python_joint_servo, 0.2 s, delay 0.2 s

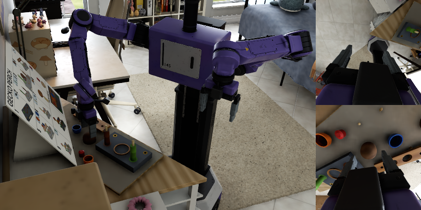R joints 121 42 38 104 -56 -66 89, 525 -242 75, 0 0 -100, -42 -91 0, 76. L joints 158 52 39 100 -15 -116 69, 491 310 367, -3 0 -100, -1 -100 0, 94. Torso joints 755. Base. Camera 1389 582 1006, -72 -40 -56, -51 86 3
right.servo_j([2.109, 0.740, 0.662, 1.816, -0.975, -1.144, 1.562])
right.gripper.move(0.076)
left.servo_j([2.758, 0.911, 0.688, 1.745, -0.266, -2.017, 1.209])
left.gripper.move(0.094)
torso.move(0.755)
base.move(0.000, 0.000, 0.000)

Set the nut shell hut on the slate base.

right.servo_j([2.023, 0.694, 0.637, 1.769, -1.031, -1.051, 1.544])
left.servo_j([2.758, 0.911, 0.688, 1.746, -0.266, -2.017, 1.210])
